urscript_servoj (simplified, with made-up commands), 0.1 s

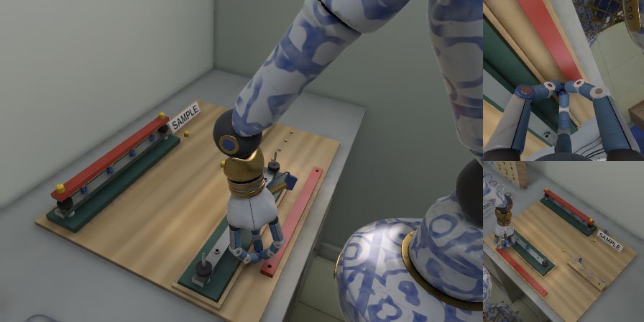R joints -19 28 -7 123 9 43 -115, 368 86 37, -24 0 -97, -50 86 12, 10, tips 0 -14 146, 9 5 144, -12 9 146. Torso joints 544. Base. Camera 246 485 564, 32 -73 -61, -89 -44 6
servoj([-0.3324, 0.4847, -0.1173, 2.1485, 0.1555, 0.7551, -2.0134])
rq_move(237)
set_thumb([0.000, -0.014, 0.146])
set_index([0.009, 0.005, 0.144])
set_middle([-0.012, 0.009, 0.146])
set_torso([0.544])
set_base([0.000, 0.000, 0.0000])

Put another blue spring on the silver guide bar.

servoj([-0.3578, 0.4578, -0.1115, 2.1504, 0.1538, 0.7779, -1.9804])
rq_move(255)
set_thumb([0.000, -0.009, 0.144])
set_index([0.006, 0.004, 0.143])
set_middle([-0.006, 0.003, 0.142])
